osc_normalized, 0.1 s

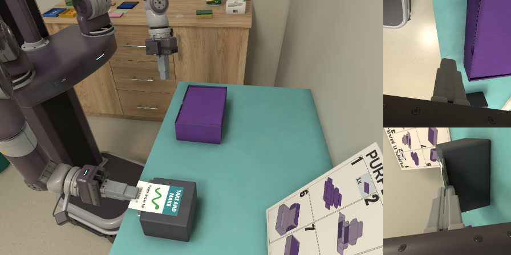R 511 -291 81, 95 27 -16, -16 -4 -99, 0. L 378 114 154, 17 -26 -95, 99 1 17, 0. Base. Camera 809 -546 599, -34 67 -66, 90 42 -4

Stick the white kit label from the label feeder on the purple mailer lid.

[-0.032, 0.001, 0.074, 0.000, 0.000, 0.000, 0.99, 0.003, -0.001, -0.001, 0.000, 0.000, 0.000, 1.00, 0.000, 0.000, 0.000]
